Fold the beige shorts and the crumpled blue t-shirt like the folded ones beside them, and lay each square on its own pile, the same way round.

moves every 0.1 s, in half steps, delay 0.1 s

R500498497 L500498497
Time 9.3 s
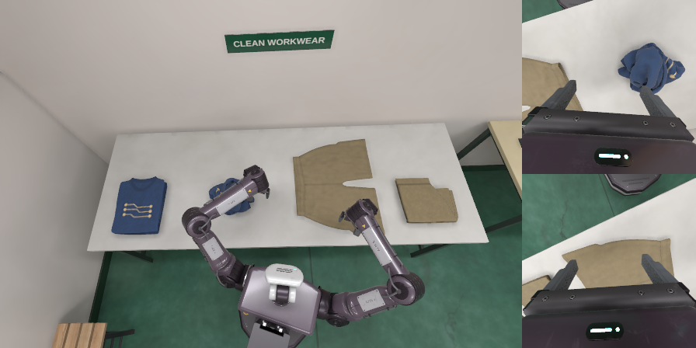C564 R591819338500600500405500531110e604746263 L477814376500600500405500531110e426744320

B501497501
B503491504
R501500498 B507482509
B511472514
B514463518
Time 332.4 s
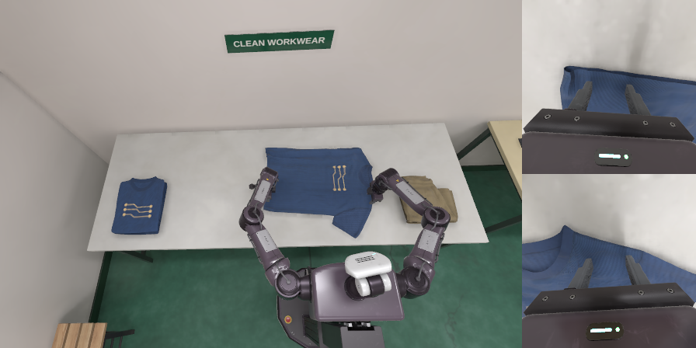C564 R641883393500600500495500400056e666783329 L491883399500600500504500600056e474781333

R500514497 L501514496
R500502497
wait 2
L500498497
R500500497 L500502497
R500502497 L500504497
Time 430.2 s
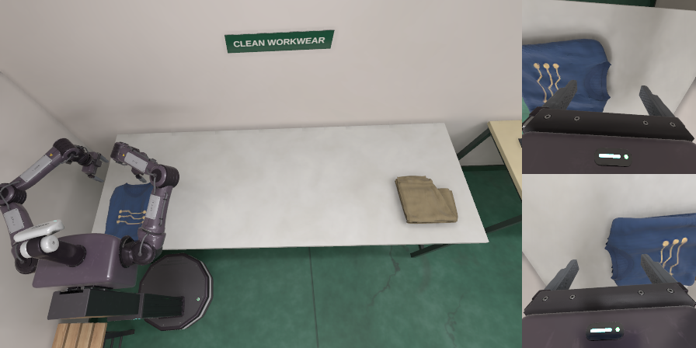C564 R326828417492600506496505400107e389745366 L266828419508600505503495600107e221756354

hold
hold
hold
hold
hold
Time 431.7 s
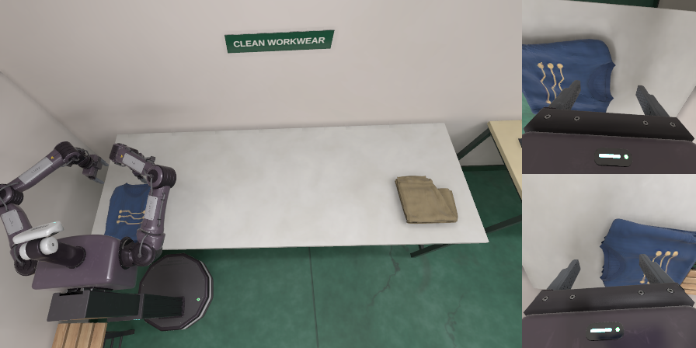C564 R325830416493600504521505402096e386744367 L267830416507600504502496600095e221753353

R497516492500468497494 L503516484499500502495e503502503
R495518493500468497500 L502520486499498502500e503502503
R494522495501468498494 L502522486499498502494e507498504
R497524495501468498500 L502522486499500502500e509492502
R498526493500468497495 L503524487499500502495e510494503
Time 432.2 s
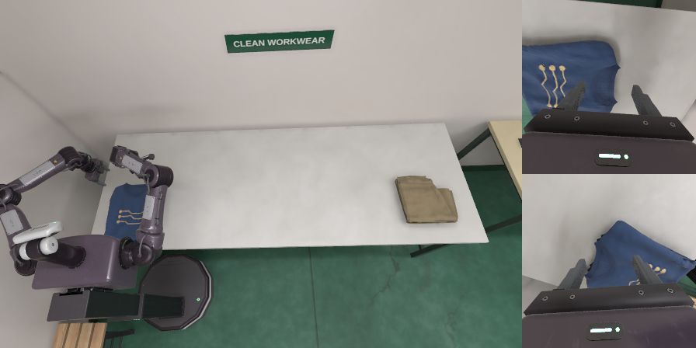C564 R323835415494600502550505413078e383744367 L267835413505600503501497600079e220751352

R498526493500468497500 L503526487499500502500e508504507
R497530495501468498494 L502528489500498503494e506512508
R497532497501468498500 L501532490
R498532496500468497495 L501534490499500502494
R498532496500470497500 L501534490499500502500
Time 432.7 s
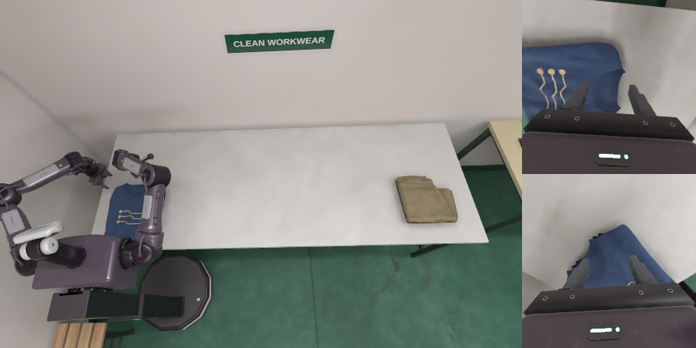C564 R322844415496600501574504433067e380746369 L268843410503600502501498600068e221752353

R500536494501470498494 L502534491499500502495
R500536494501468498500 L504534493499498502500
R500536497501468498494 L502536494499498502494
R501538498500468497500 L500538494500500503500
R501540496500468497495e485532511 L500540494500500503495
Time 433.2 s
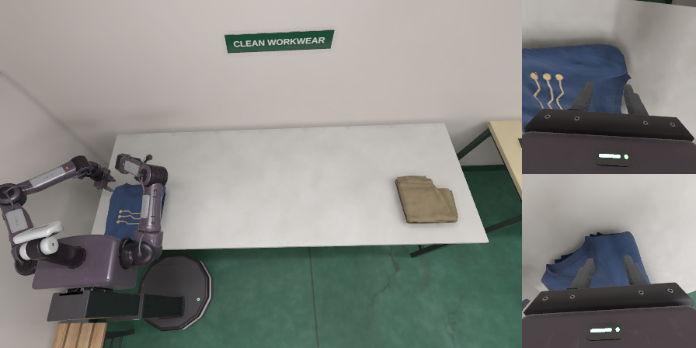C564 R321854414498600500591502459050e375750370 L268854408502600501500499600051e222757355

R500540497501470498500e492540512 L501540496
R503540497501474498500e491538511 L501540496499498502500
R503542497500484500500e489538509 L503542497
R501544498e491536508 L501544498
R501542498e491540508 L500542497
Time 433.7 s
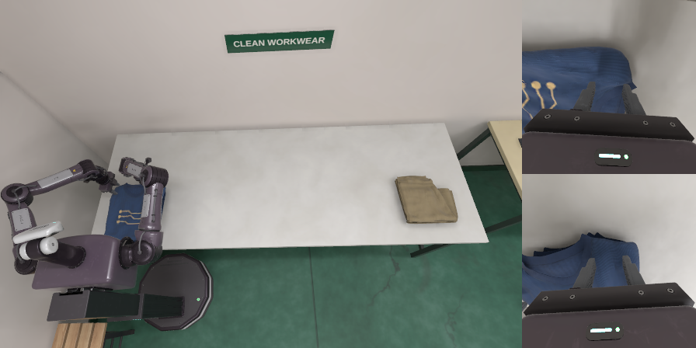C564 R321866414500600500599500483045e373758373 L268866408500600500499500600046e224763357

R501536498e495540506 L500536497
R503528497e499534504 L500526497
R501518496 L501518498
R500508497 L503508497
hold
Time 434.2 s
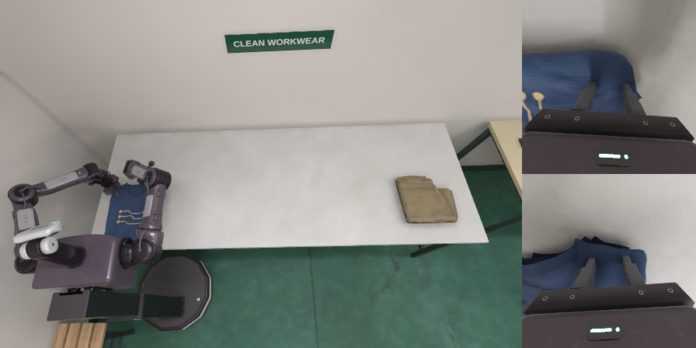C564 R321875414500600500599500483045e373766374 L268875408500600500499500600046e225768359

L501498498
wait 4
R501500498 L500500497
R501502498 L500502497
R503502497
R503502497 L501502498
